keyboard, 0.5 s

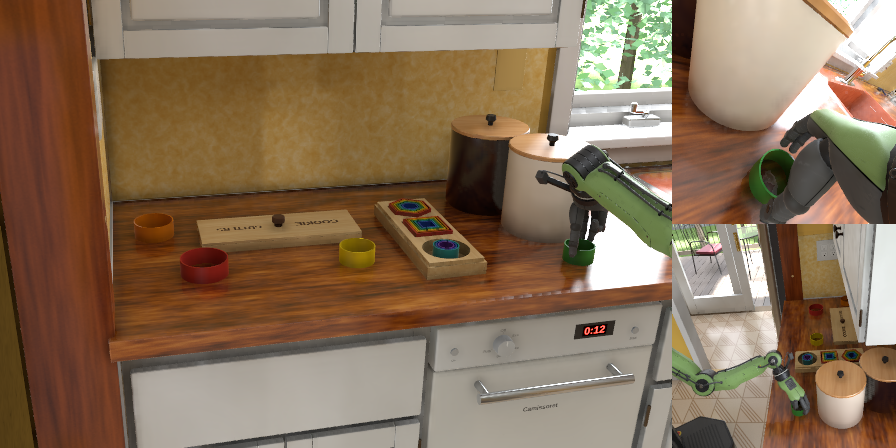R 521 671 1504, 0 100 0, 54 0 84, 77, tips 15 1 125, 24 93 126, 6 93 126, -10 40 66. Base. Camera 710, 1 39 92, 100 -2 0

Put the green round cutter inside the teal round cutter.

> f1 x14 thumb 0 6 0 index 0 -7 0 middle 0 -9 0
